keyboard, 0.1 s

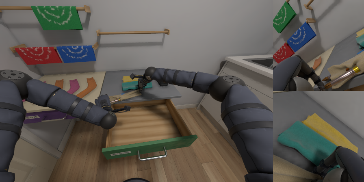R 27 435 548, -9 100 -2, -22 0 98, 0, tips 15 36 125, 24 50 126, 7 49 126, -10 42 61, -22 40 55. L -195 433 413, -25 79 56, 36 61 -71, 0, tips 16 -42 123, 17 -50 124, 6 -45 62, -10 -42 56, -22 -42 51. Base. Head 0 39. Camera 1256, 0 63 78, 100 0 0

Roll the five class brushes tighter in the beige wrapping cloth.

R> d3 L> a2 r1 w1 e1 thumb 0 1 1 index 0 -2 1
